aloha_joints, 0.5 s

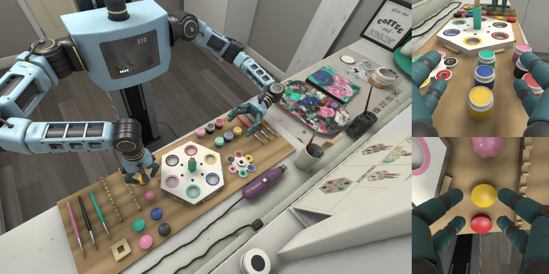R joints 91 46 -96 110 -91 85 -21, 441 -155 63, 0 0 -100, -8 -100 0, 36, tips 19 -26 131, 19 26 131, -19 28 131, -19 -26 131. L joints 11 58 -14 85 137 -79 -1, 461 258 86, 13 -97 -21, -99 -14 0, 85, tips 19 50 131, 19 -51 131, -19 -50 131, -19 49 131. Torso joints 580. Base. Camera 789 -194 720, -44 38 -81, 57 82 7
[0.194, 1.007, -0.241, 1.486, 2.389, -1.371, -0.017, 0.76, 0.019, 0.050, 0.131, 0.019, -0.051, 0.131, -0.019, -0.050, 0.131, -0.019, 0.049, 0.131, 1.594, 0.810, -1.671, 1.926, -1.589, 1.483, -0.373, 0.33, 0.019, -0.026, 0.131, 0.019, 0.026, 0.131, -0.019, 0.028, 0.131, -0.019, -0.026, 0.131, 0.580, 0.000, 0.000, 0.000]

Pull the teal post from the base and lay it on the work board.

[0.423, 0.878, -0.433, 1.568, 2.247, -1.259, 0.159, 0.75, 0.019, 0.051, 0.131, 0.019, -0.050, 0.131, -0.019, -0.050, 0.131, -0.019, 0.050, 0.131, 1.639, 0.627, -1.671, 1.748, -1.528, 1.504, 0.321, 0.32, 0.019, -0.026, 0.131, 0.019, 0.026, 0.131, -0.019, 0.026, 0.131, -0.019, -0.026, 0.131, 0.577, 0.000, 0.000, 0.000]
